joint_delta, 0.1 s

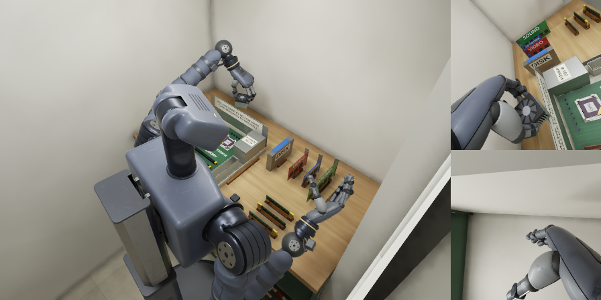R joints -20 4 1 140 114 -5 16, 423 -193 340, 44 58 68, 82 -56 -5, 96, tips 15 -12 123, 21 106 124, 4 106 125, -13 107 122, -28 104 102. L joints 58 54 -28 74 94 -98 -57, 556 392 224, 0 1 -100, -35 94 1, 48, tips 14 -16 124, 24 -80 125, 6 -76 125, -10 -42 56, -22 -42 51. Torso joints 683. Base. Camera -167 -499 1088, 40 57 -72, 81 -59 -2

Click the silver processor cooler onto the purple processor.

R500499501500500499500500i500500500r500500500 L424564525619577507503485t505463489i499518497m499519494r500500500l500500500 B500500500
